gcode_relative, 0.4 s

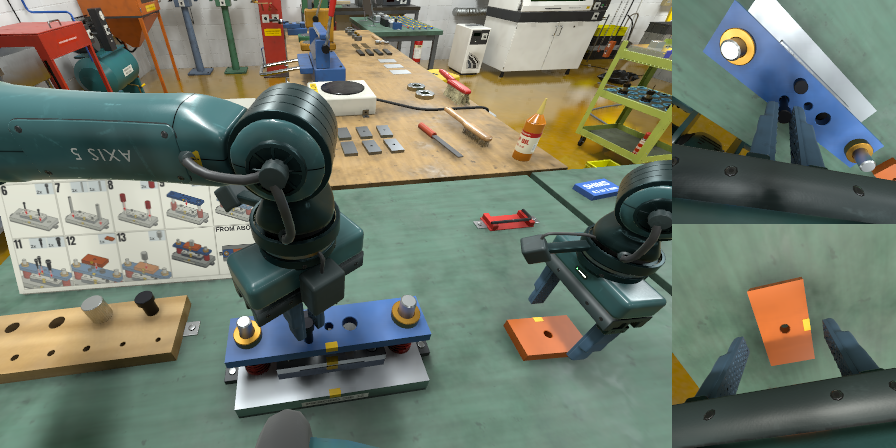R 305 -351 49, 0 0 -100, 100 -4 0, 76. L 303 -7 131, 1 0 -100, 49 -87 0, 13. Base. Head -8 40. Camera 113 -12 426, 76 -11 -64, -14 -99 0

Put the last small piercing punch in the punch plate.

T2 G91 G1 X3.1 Y-0.2 Z-0.1 A0.0 B0.0 C0.0 S0.4
